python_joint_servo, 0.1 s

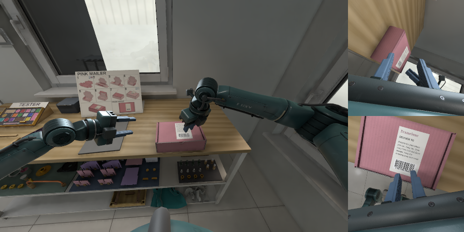R joints 85 38 -79 105 -103 85 39, 498 -107 868, 28 14 -95, 46 -89 0, 20. L joints 46 62 -48 121 74 -37 -89, 498 136 899, 58 -69 -43, 27 -33 90, 50. Torso joints 261. Base. Camera 117 -8 1206, 81 -7 -58, -9 -100 0
right.servo_j([1.488, 0.655, -1.372, 1.836, -1.796, 1.485, 0.688])
right.gripper.move(0.020)
left.servo_j([0.806, 1.077, -0.839, 2.114, 1.283, -0.639, -1.561])
left.gripper.move(0.050)
torso.move(0.261)
base.move(0.000, 0.000, 0.000)

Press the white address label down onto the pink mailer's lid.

right.servo_j([1.502, 0.801, -1.329, 1.926, -1.775, 1.494, 0.682])
right.gripper.move(0.050)
